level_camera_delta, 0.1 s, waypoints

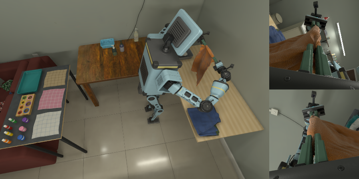R 685 936 934, -14 2 99, 55 83 7, 5. L 658 939 1129, 14 1 -99, -54 -84 -9, 7. Base. Camera 2207, -3 83 55, 100 4 0

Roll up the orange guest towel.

R503501500498500516498 L503501500498500517499 B500500500
